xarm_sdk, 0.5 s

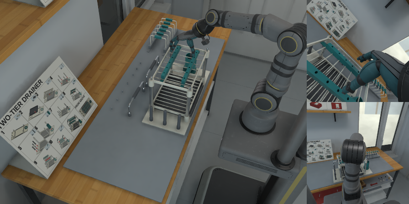R 437 -108 279, 5 2 -100, 100 1 5, 81, tips 13 -10 103, 20 86 105, 5 90 105. Base. Camera 161 943 1141, 24 -63 -74, -93 -36 0
arm.set_servo_cartesian([437.4, -107.8, 279.1, 176.9, -1.1, 90.6])
arm.set_gripper_position(850)
arm.move_thumb(13.2, -10.4, 102.9)
arm.move_index(19.8, 86.4, 105.2)
arm.move_middle(5.0, 89.9, 105.2)
base.move(0.0, 0.0, 0.0)

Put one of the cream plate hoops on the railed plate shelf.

arm.set_servo_cartesian([437.8, -110.2, 279.0, 176.9, -1.2, 90.6])
arm.move_thumb(13.8, -10.9, 103.1)
arm.move_index(20.1, 89.6, 103.9)
arm.move_middle(5.0, 89.8, 105.2)
base.move(0.0, -96.1, 0.0)
